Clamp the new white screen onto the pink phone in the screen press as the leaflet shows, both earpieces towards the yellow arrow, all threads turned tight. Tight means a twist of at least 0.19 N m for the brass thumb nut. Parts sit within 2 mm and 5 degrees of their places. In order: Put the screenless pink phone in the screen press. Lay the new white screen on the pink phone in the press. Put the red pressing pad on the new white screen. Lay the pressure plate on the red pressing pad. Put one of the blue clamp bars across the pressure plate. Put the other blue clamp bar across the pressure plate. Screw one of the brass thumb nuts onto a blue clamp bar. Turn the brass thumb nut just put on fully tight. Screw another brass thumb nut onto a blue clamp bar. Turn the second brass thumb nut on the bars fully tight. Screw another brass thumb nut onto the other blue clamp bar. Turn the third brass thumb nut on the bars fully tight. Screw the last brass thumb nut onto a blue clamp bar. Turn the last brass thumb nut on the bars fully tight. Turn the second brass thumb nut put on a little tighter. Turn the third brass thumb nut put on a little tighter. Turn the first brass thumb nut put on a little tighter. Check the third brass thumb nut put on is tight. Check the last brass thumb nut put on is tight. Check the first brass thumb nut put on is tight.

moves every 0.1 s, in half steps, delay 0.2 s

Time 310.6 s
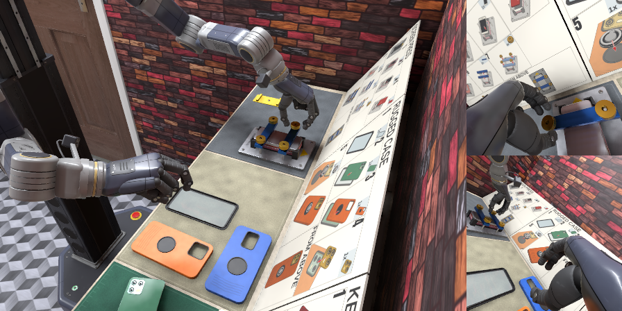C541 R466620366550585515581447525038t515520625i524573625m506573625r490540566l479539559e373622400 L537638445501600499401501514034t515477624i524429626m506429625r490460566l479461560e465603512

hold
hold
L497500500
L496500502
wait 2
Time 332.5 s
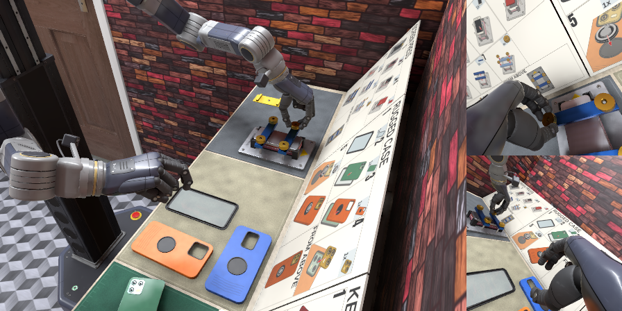C541 R466620367550585515581447525038t515520625i524573625m506573625r490540566l479539559e373623400 L536639446499600501407499536014t524467623i525436625m504441624r490460561l479460555e465599518

L494496491500590500500m501509495r499499497l500500498
L492496490500590500500t489470486i497522492m501507496l500499498
L488496489499592502500t500470486i496526490m501503499
L482498490500596503500t508479491i496525491m500506498r500499499l500499499
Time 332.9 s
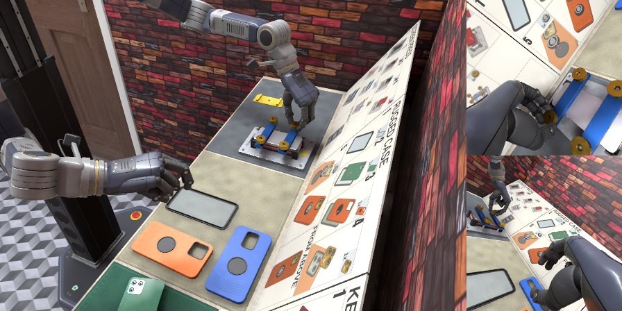C541 R466620367550585515581447525038t515520625i524573625m506573625r490540566l479539559e373623400 L538639447501600501448499586005t510462622i524433626m505450620r490459558l479460552e471591522

L484500499500596503500t511483493i498518494m500510496r500498499l500499499e558464445
L484502506500588503500m499512494e557462440
L486502510500556503500t510485493i499515494m499514493
L486502510502522504500t510484493i497516494
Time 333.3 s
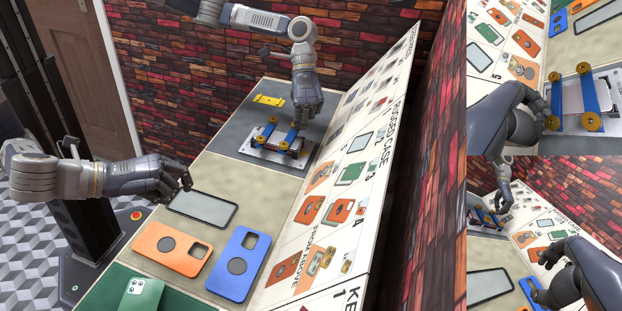C541 R466620366550585515581447524038t515520625i524573625m506573625r490540566l479539559e373622400 L538638443501600499515500599000t508449617i523441624m507444624r490458556l478458551e482583511

Li497516494m499516492
Lt509485493i497515494
Lt509486493
Lt506496498i499505498m495512493r500501502l500501501
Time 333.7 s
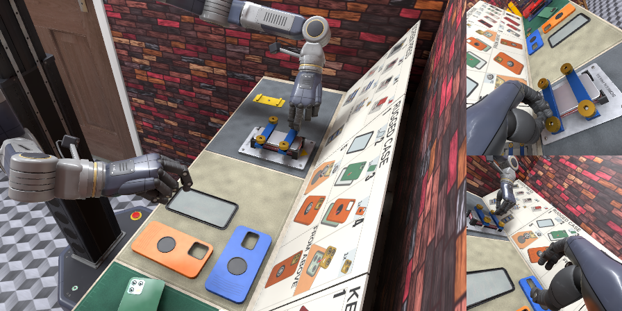C541 R466620366550585515581447524038t515520625i524573625m506573625r490540566l479539559e373622400 L537638443501600499531501595000t510447617i523444624m510442626r490457556l478458551e483582509

Lt504516504i501491501m496500497r500501504l501502505
Lt503530507i501486502m498489499r500503507l500501505
Lt503529506i501483502m499487500r500502508l501502507
Lt501527505i501482502m499487501
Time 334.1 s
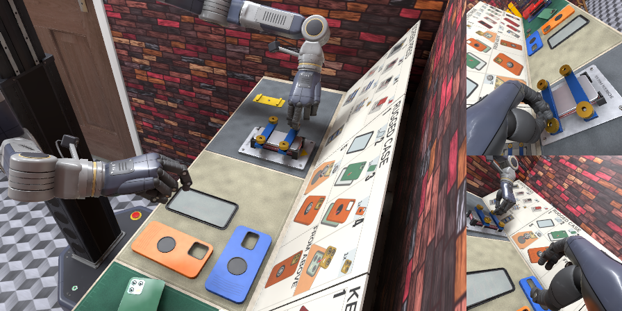C541 R466620366550585516581447525038t515520625i524573625m506573625r490540566l479539559e373622400 L536637444500600499531501595000t513451618i523444623m507442625r490458559l478460553e483582509

Lt501529505i500492501m499494501r500499503
Lt502531505i500498500r500500501
Lt502533505i500502500
Lt502535505i500502500m500501500
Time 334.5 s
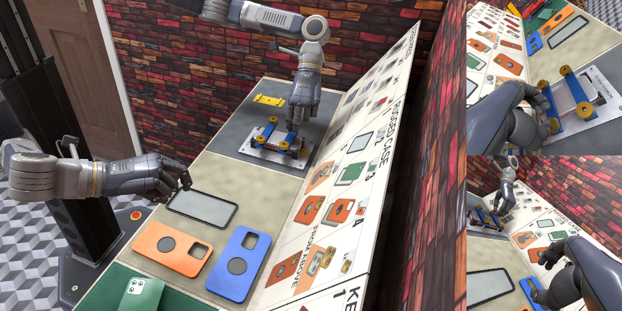C541 R466620366551585516581447524038t515520625i524573625m506573625r490540566l479539559e373622400 L536637443500600499531501595019t515461620i524426625m506428625r490460566l479461559e484582509

L500510517t502537504
L499500519t503537504
L500492522t503537503
L496494512t501514501
